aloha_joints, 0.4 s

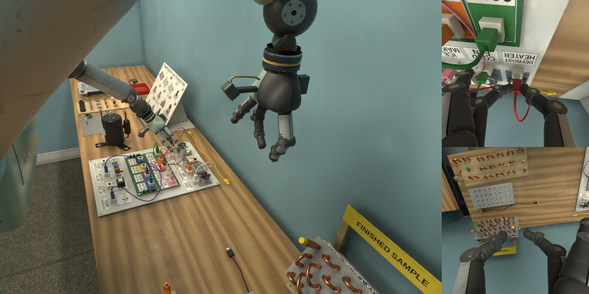R joints 141 20 -127 94 -72 46 65, 539 -144 523, 0 0 -100, 0 100 0, 27, tips 0 -23 145, 23 103 129, 0 21 147, -23 103 129. L joints 48 71 -91 53 -14 20 -1, 539 687 72, 56 -4 -83, -3 100 -6, 9, tips 0 16 144, 23 -78 146, 0 -11 144, -23 -78 145. Torso joints 926. Base. Camera 268 -537 807, 34 78 -53, 92 -38 5
[0.836, 1.234, -1.586, 0.919, -0.241, 0.342, -0.013, 0.08, 0.000, 0.016, 0.144, 0.023, -0.078, 0.146, 0.000, -0.011, 0.144, -0.023, -0.078, 0.145, 2.455, 0.348, -2.211, 1.635, -1.264, 0.796, 1.138, 0.21, 0.000, -0.023, 0.145, 0.023, 0.103, 0.129, 0.000, 0.021, 0.147, -0.023, 0.103, 0.129, 0.926, 0.000, 0.000, 0.000]

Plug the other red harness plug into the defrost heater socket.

[0.867, 1.177, -1.593, 0.833, -0.289, 0.367, -0.029, 0.00, 0.000, -0.013, 0.128, 0.023, -0.077, 0.146, 0.000, 0.028, 0.118, -0.023, -0.077, 0.146, 2.456, 0.349, -2.210, 1.636, -1.264, 0.796, 1.139, 0.21, 0.000, -0.023, 0.144, 0.023, 0.102, 0.129, 0.000, 0.021, 0.147, -0.023, 0.102, 0.129, 0.926, 0.000, 0.000, 0.000]
